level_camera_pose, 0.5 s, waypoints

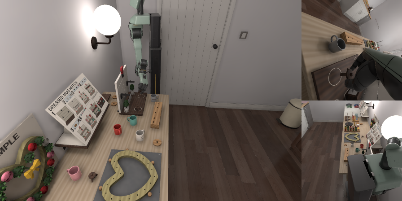R -99 808 1289, -41 90 -14, 39 3 -92, 21, tips 20 28 149, 20 81 150, 8 54 76, -14 52 67. Base. Camera 896, 0 58 81, 100 1 0
R475702572459590486539503408021t500500500i500500500m500500500r500500500 B500500500

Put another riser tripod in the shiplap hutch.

R476710576462591485538501408005t501512497i501487497
